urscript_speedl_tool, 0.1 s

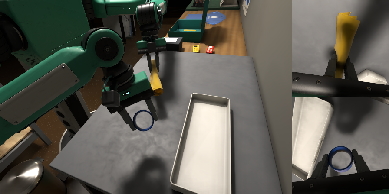R -38 311 270, 28 95 -10, -94 25 -22, 54. L 2 335 568, 4 95 -30, 100 -4 2, 18. Camera 417, -6 65 76, 100 10 0

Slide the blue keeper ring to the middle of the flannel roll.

speedl(in_tool([-0.114, -0.035, 0.005, -0.12, -0.63, 0.76]), a=5) # right
rq_move(151) # right
speedl(in_tool([0.000, 0.000, 0.000, 0.00, -0.03, -0.02]), a=5) # left
rq_move(232) # left
